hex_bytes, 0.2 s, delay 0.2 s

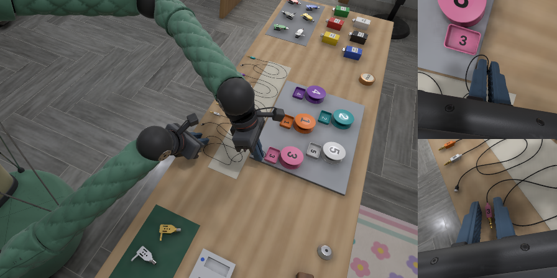R 2 722 561, 54 62 57, 72 0 -69, 19. L 161 686 480, 39 90 -16, -37 0 -93, 5. Camera 739, 3 79 61, 100 -3 0

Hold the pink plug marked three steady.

802805806800800800FFF8007FE800800800800FFE
